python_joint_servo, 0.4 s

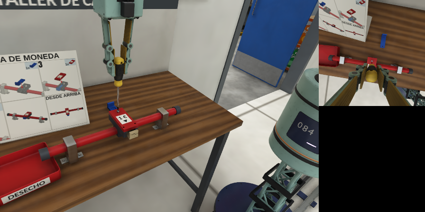R joints 37 40 100 0 40 -128, 665 -469 1114, 0 1 -100, -100 -2 0, 32. Torso joints 286. Base. Camera 980 128 1420, -55 -63 -55, -80 59 12
arm.servo_j([0.637, 0.698, 1.741, 0.005, 0.707, -2.231])
arm.gripper.move(0.032)
torso.move(0.286)
base.move(0.000, 0.000, 0.000)

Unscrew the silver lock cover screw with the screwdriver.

arm.servo_j([0.640, 0.693, 1.753, 0.008, 0.694, -1.554])
arm.gripper.move(0.000)
